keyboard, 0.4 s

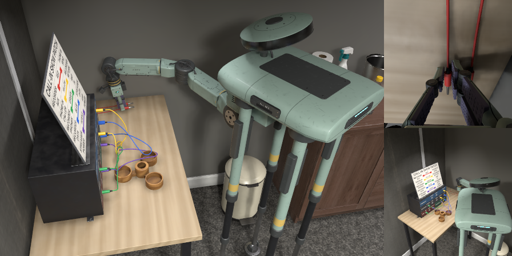R -331 1128 1580, 15 99 5, -27 0 96, 13. Base. Camera 1154, 2 62 78, 100 -3 0

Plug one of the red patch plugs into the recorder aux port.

> d18 r58 s26 q20 x13
